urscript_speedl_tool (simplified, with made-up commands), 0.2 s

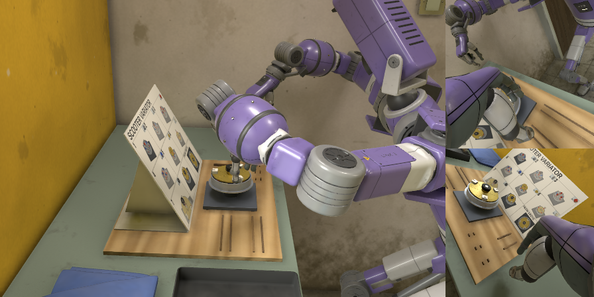R 124 508 1380, -1 100 -1, -88 -1 -48, 14, tips 15 26 125, 15 67 125, 6 43 75, -10 40 66. L 59 492 992, -1 100 0, -50 0 -87, 58, tips 15 -10 124, 24 -83 126, 6 -84 126, -10 -40 66. Base. Camera 657, 1 40 92, 100 -2 0

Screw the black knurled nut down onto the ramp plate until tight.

right: speedl(in_tool([0.000, 0.000, 0.000, 0.00, 0.00, 0.00]), a=5)
right: rq_move(218)
right: set_thumb([0.000, 0.000, 0.000])
right: set_index([0.000, 0.000, 0.000])
right: set_middle([0.000, 0.000, 0.000])
right: set_ring([0.000, 0.000, 0.000])
left: speedl(in_tool([0.099, 0.126, 0.014, 0.00, -0.02, -0.65]), a=5)
left: rq_move(102)
left: set_thumb([0.000, 0.000, 0.000])
left: set_index([0.000, 0.000, 0.000])
left: set_middle([0.000, 0.000, 0.000])
left: set_ring([0.000, 0.000, 0.000])
set_base([0.000, 0.000, 0.00])
